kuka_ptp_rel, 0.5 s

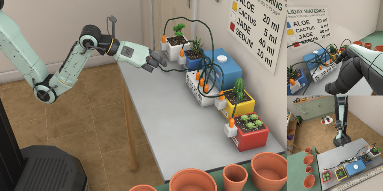R joints 11 21 125 13 -86 46, 694 -15 186, 49 52 -70, 80 -60 11, 52, tips 20 8 149, 20 104 150, 8 53 90, -13 49 80. Torso joints 532. Camera 792 -1160 907, -10 79 -61, 99 9 -5

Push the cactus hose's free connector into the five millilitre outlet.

PTP_REL {A1 -7.71, A2 0.12, A3 -1.86, A4 12.30, A5 -7.17, A6 -16.86}
GRIP(51.9)
